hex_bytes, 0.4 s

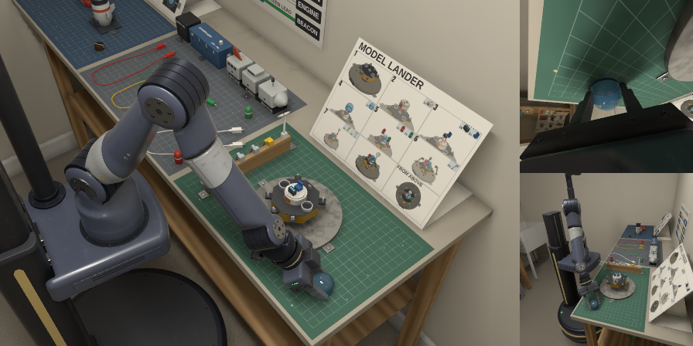R 130 1077 655, 57 82 -3, 5 0 100, 48. Base. Camera 1096, 0 74 68, 100 1 0

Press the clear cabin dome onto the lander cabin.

6819525287AB803785A45800800800
